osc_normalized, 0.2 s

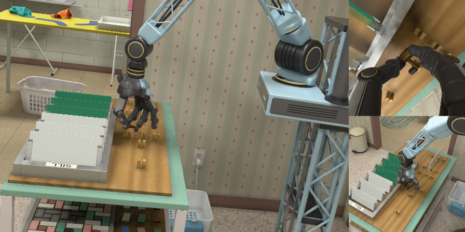R 636 196 98, 2 -4 -100, -76 -64 1, 33, tips 0 -15 176, 30 10 175, 0 41 178, -30 86 178. Camera 424 1785 679, 3 -95 -32, -99 -8 13

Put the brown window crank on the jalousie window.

[0.040, -0.157, 0.193, -0.011, -0.007, 0.111, 0.77, 0.000, 0.000, 0.000, 0.000, 0.000, 0.000, 0.000, 0.000, 0.000, 0.000, 0.000, 0.000]
